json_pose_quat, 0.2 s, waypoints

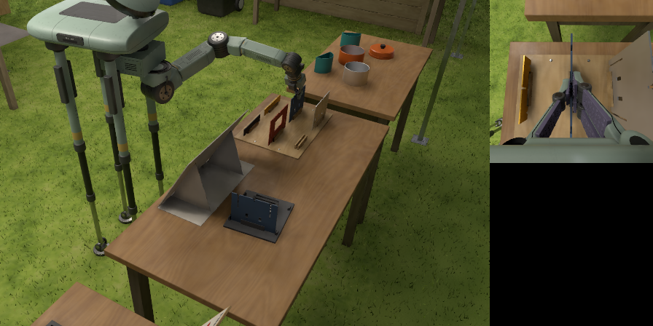R 775 366 120, 9 51 -86, 98 -17 0, 3. Base. Camera 1127 -1596 1183, -24 76 -60, 95 32 3
{"arm": {"position": [0.775, 0.366, 0.120], "rotation": [0.174, -0.738, -0.619, -0.205], "gripper": 0.003}, "base": [0.000, 0.000, 0.000]}

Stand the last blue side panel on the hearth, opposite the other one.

{"arm": {"position": [0.769, 0.363, 0.163], "rotation": [0.170, -0.741, -0.615, -0.208], "gripper": 0.000}}
